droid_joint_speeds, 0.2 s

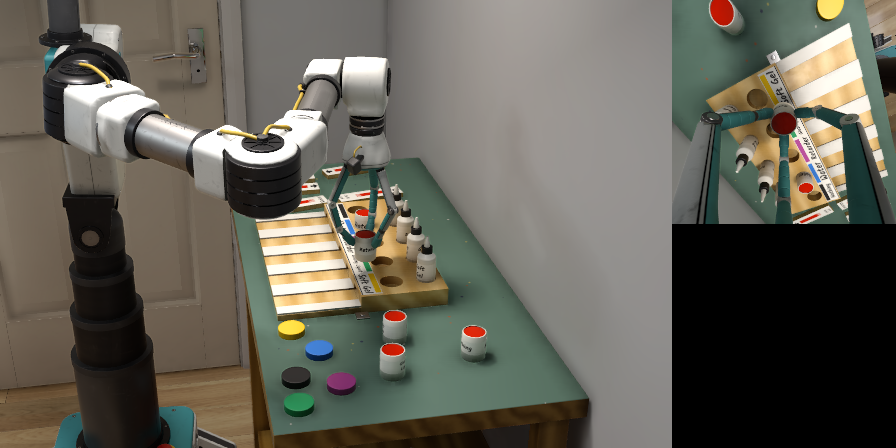R joints 87 48 -82 124 89 -95 -52, 500 -150 105, -1 0 -100, -62 79 0, 33, tips 0 -24 198, 19 12 199, -20 12 199. Torso joints 325. Base. Camera 316 -1632 842, 8 90 -43, 100 -9 -1

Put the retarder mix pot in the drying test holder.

[0.00, -0.59, -0.01, -0.34, -0.04, -0.04, 0.25, 0.89, 0.000, 0.000, 0.000, 0.000, 0.000, 0.000, 0.000, 0.000, 0.000, 0.000, 0.000, 0.000, 0.00]
